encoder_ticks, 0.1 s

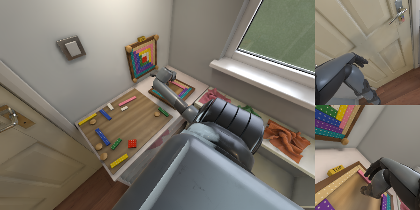R joints 0 31 13 87 -16 -74 69, 469 -642 70, 5 -22 -97, 23 -95 22, 28, tips 17 25 124, 26 70 124, 6 69 124, -13 40 67. L joints 1 45 24 118 49 -90 5, 495 472 236, 0 0 -100, -100 0 0, 96, tips 17 13 122, 29 -106 123, 6 -107 125, -18 -107 121. Torso joints 690. Base. Head -50 51. Camera 98 -58 639, 40 -49 -78, -77 -64 0
2052,2402,2192,3043,1870,1206,2834,28,17,25,124,26,70,124,6,69,124,-13,40,67,2057,2562,2316,3395,2610,1027,2109,96,17,13,122,29,-106,123,6,-107,125,-18,-107,121,690,0,0,2048,1476,2627

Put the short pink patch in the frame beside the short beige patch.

2039,2392,2166,3105,1910,1214,2767,29,17,24,124,25,70,124,6,69,124,-13,40,67,2057,2562,2317,3396,2610,1026,2109,96,17,13,122,29,-106,124,6,-107,125,-18,-107,121,690,0,0,2048,1477,2627
